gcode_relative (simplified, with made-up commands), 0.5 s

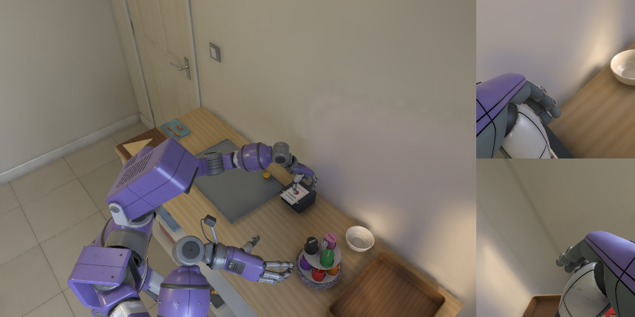R 469 -122 517, 60 63 -49, 74 -67 4, 96, tips 15 -12 123, 21 106 124, 4 106 125, -13 107 122. L 605 409 172, 4 -21 -98, -91 -42 5, 62, tips 15 -8 124, 24 -85 125, 6 -85 125, -10 -41 66. Base. Camera 444 -614 1324, -8 72 -69, 100 9 -2

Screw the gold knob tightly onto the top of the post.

T2 G91 G1 X-68.1 Y95.4 Z-26.2 A5.3 B1.8 C14.4 S62.5
